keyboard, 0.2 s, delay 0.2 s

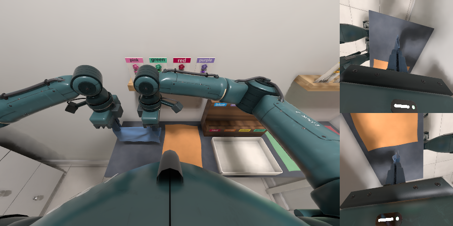R -58 368 257, 0 100 0, -1 0 -100, 3. L -205 367 256, 1 100 1, 0 -1 100, 3. Base. Head 0 48. Camera 544, 0 74 67, 100 0 0

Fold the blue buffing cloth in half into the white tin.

R> x3 L> x3 B 0 -30 0.0
